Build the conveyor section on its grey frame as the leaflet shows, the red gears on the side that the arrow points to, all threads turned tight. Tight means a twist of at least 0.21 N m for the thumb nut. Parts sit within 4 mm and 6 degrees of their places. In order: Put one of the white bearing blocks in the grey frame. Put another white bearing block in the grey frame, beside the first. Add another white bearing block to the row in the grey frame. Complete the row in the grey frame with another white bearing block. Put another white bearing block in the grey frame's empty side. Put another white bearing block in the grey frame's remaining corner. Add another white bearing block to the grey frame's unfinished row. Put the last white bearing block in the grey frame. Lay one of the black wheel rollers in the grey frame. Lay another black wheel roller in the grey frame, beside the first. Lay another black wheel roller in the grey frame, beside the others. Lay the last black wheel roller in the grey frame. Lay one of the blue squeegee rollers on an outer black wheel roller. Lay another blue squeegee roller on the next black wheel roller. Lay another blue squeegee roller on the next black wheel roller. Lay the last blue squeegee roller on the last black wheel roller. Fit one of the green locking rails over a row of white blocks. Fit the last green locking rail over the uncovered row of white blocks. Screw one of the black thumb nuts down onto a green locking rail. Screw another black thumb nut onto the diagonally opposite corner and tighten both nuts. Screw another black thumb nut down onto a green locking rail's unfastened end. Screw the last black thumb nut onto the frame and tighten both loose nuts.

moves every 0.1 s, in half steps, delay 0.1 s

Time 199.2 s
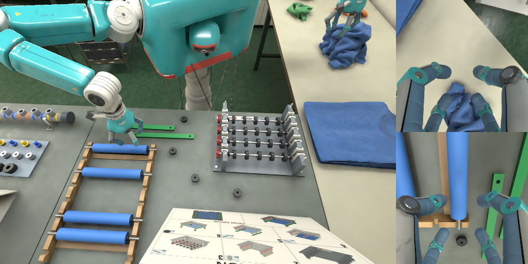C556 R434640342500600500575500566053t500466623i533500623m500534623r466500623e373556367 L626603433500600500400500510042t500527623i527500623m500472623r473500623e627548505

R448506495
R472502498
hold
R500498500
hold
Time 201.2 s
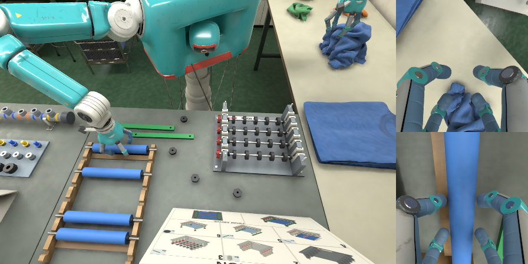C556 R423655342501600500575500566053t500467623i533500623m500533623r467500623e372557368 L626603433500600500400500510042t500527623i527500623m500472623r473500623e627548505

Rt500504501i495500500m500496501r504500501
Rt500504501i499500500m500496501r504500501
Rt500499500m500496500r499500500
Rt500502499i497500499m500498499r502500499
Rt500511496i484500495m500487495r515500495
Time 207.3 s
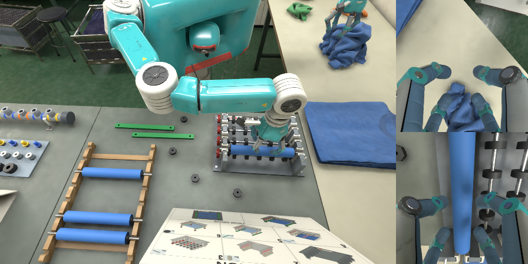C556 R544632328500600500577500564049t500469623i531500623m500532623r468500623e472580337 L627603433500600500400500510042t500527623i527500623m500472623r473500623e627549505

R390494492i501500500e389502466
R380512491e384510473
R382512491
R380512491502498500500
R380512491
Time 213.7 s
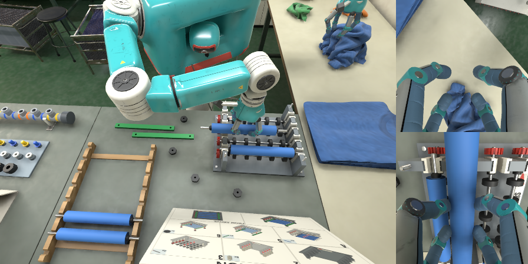C556 R534627341500600501577500564039t500474622i527500623m500527623r473500623e463579333 L627603433500600500400500510042t500527623i527500623m500472623r473500623e627549505

R553526499i469501483r531501483
R520534499i469502483r531502484
R504524497i469502483r531502484
Ri469502483r531502484
Ri469502483r531502483
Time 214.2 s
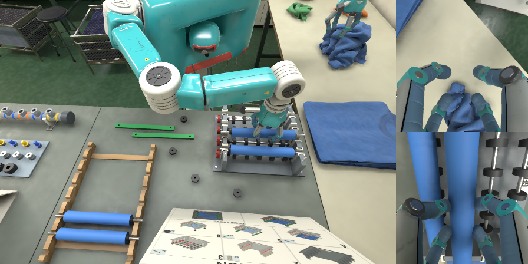C556 R548634340500600501576499564039t500474622i527500623m500527623r473500623e475582339 L626603433500600500400500510042t500527623i527500623m500472623r473500623e627549505

Ri469502483r531502483
R498496502i469502483r531502483
Ri469502483r531502483
R499498504i469502483r531502483
R499504506500500502500i469502483r531502483e504496502
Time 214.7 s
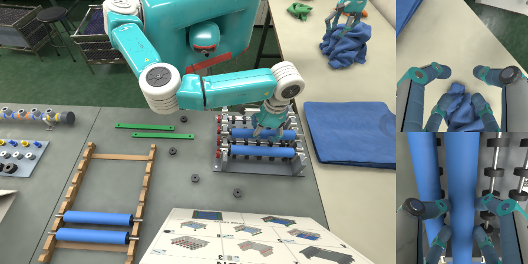C556 R548634340501600501576499565039t500474622i527500623m500527623r473500623e475582339 L627603433500600500400500510042t500527623i527500623m500472623r473500623e627549505

R499510506i469502483r531502483
R499512504i469502483m499469482r531502483
R498512502i469502483r531502483
R500510500i469502483r531502483
R500510502i469502483r531502483
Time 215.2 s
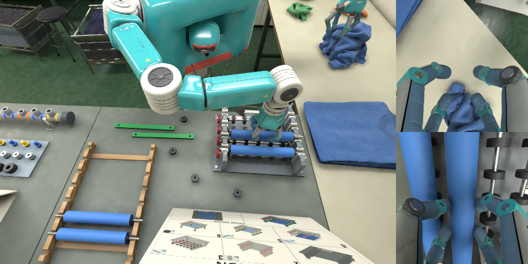C556 R548638341500600501576500565039t500474622i527500623m500527623r473500623e476583339 L627603433500600500400500510042t500527623i527500623m500472623r473500623e627548505

R500510502i469502483r531502483
R498508500i469502483m499469482r531502483
R498508502i469503483m499469482r531503483
R500504502i469503483m499469482r531503483
Ri469503483m499469482r531503483
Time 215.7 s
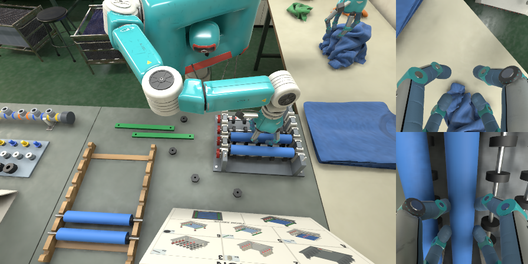C556 R548642341500600501576500564039t500474622i527500623m500527623r473500623e476585339 L627603433500600500400500510042t500527623i527500623m500472623r473500623e627548505

Ri469503483m499469482r531503483
Ri469503483m499469482r531503483
Ri469503483m499469482r531503483
Rt500509497i483502494m500483493r517502494
Rt500499500i499500500m500499500r501500500
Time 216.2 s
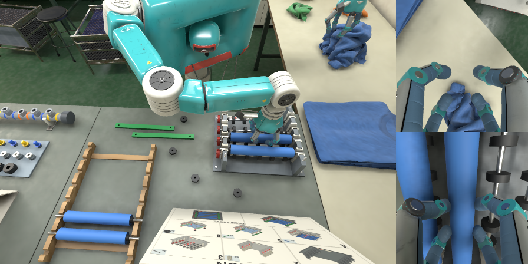C556 R548642341500600501577500564039t500474622i527500623m500527623r473500623e476585339 L627603433500600500400500510042t500527623i527500623m500472623r473500623e627548505

R498496500t500499500i502500500m500502500r498500500
Rt500498500i503500500m500503500r497500500
R498480502t500497500i503500500m500503500r496500500
R500454502
R485436494i503500500m500502500
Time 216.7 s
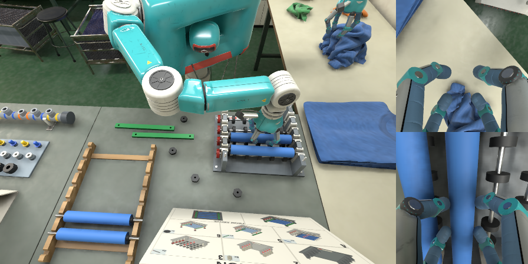C556 R548640341500600501576500565045t500471622i530500623m500530623r470500623e476585339 L627603433500600500400500510042t500527623i527500623m500472623r473500623e627548505

R458434482t500498500m500502500r498500500
R429450469t500498501
R406480460t500498501
R391502452e391502468
R390510449t500499500e390500476
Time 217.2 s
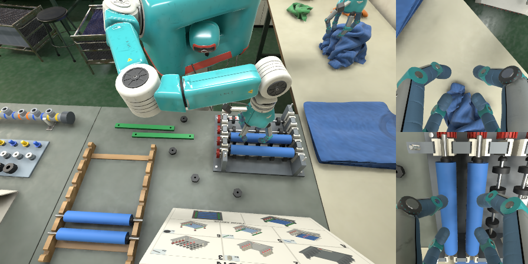C556 R534628335500600500576500565051t500468623i533500623m500533623r467500623e462579333 L627603433500600500400500510042t500527623i527500623m500472623r473500623e627548505

R391512452
R389512451
R389510451
R389510451
R389510451
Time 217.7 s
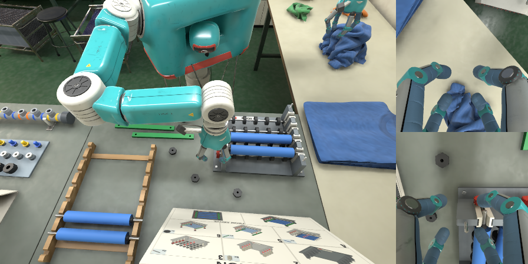C556 R503631321500600500576500564052t500467623i533500623m500533623r467500623e432580329 L626603433500600500400500510042t500527623i527500623m500472623r473500623e627548505

R391510452500498500500
R391512452e418486524
R390510449
R390510449
R391512452
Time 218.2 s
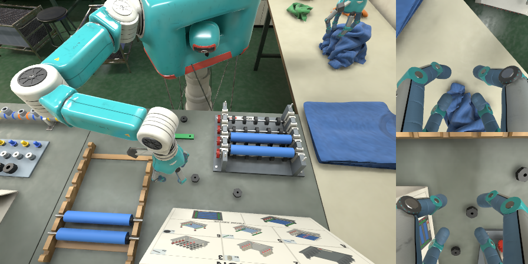C556 R473635307500600500576500565052t500467623i533500623m500533623r467500623e407577335 L627603433500600500400500510042t500527623i527500623m500472623r473500623e627548505

R390510449
R388510449
R389512451498498500500
R391510452
R399508455
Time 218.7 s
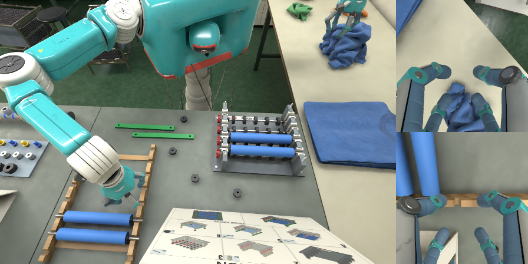C556 R443639293500600500575500566052t500467623i533500623m500533623r467500623e392575343 L626603433500600500400500510042t500527623i527500623m500472623r473500623e627548505

R410508460e487492510
R427508468
R445504477
R465502487
R485498494
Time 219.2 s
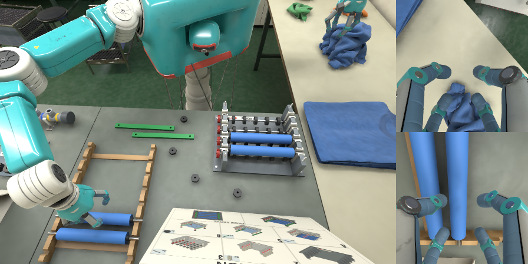C556 R421641282501600500575500566052t500467623i533500623m500533623r467500623e388574346 L626603433500600500400500510042t500527623i527500623m500472623r473500623e627548505

hold
hold
hold
hold
R504518501
R504538499502500500500
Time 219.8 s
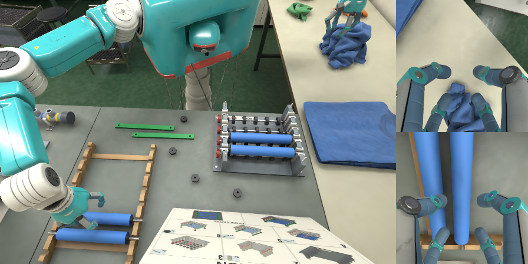C556 R419641282500600499575500566052t500467623i533500623m500533623r467500623e388574346 L626603433500600500400500510042t500527623i527500623m500472623r473500623e627548505

R502550498
R502550500
R500538502
R500522500
R500508500
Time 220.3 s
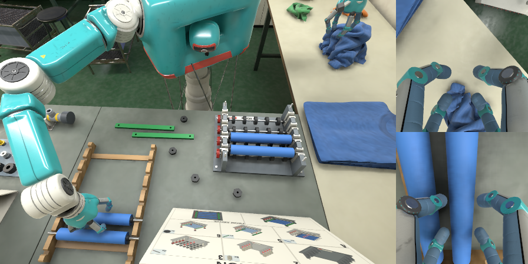C556 R419654281500600500575500566052t500467623i533500623m500533623r467500623e391580345 L626603433500600500400500510042t500527623i527500623m500472623r473500623e627548505

hold
hold
hold
R500498502
Rt500505500i495500500m500495500r505500500
hold
